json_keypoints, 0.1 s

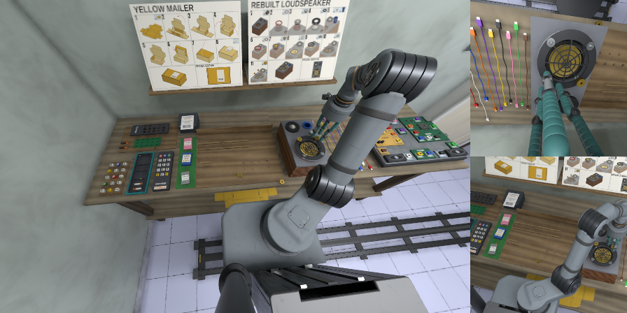R 463 -300 1009, 0 0 -100, -74 67 0, 33. Base. Camera 9 162 1615, 52 -5 -85, -10 -100 0
{"arm": {"points": [463.7, -300.2, 1129.0, 482.9, -317.7, 1008.9, 443.8, -282.4, 1009.1]}, "base": [0.0, 0.0, 0.000]}

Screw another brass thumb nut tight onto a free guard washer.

{"arm": {"points": [451.2, -284.8, 1152.0, 473.6, -297.9, 1031.9, 428.1, -271.5, 1032.1]}, "base": [0.0, -0.2, 0.000]}
